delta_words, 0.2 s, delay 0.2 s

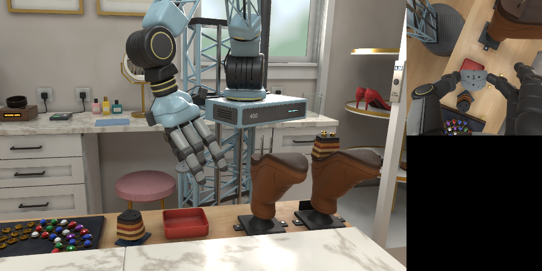R -31 247 756, 29 95 15, 52 -3 -85, 55, tips 0 -41 176, 30 95 176, 0 37 178, -30 95 176. Camera 436, 0 24 97, 100 -1 0

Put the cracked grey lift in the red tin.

R left 12 down 65 near 2 tipaway 3 ccw 25 tipright 3 close 15t500510498i500500500m500485497r500501500
